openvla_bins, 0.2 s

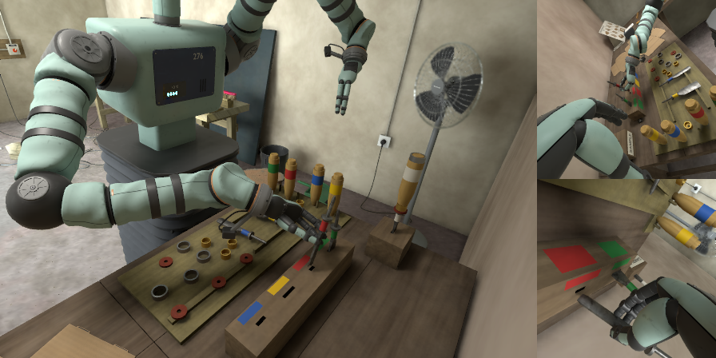R 92 113 575, 69 57 -45, 61 -11 79, 8, tips 12 29 104, 20 50 105, 5 50 105. L 198 -199 823, -5 88 48, 25 -45 85, 81, tips 13 10 103, 20 -89 104, 5 -89 105. Base. Camera 491, 5 -87 -48

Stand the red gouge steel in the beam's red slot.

128 131 130 134 125 111 0 129 127 128 128 128 128 128 128 128 128 128 128 128 128 128 255 128 128 128 128 128 128 128 128 128 128 128 128
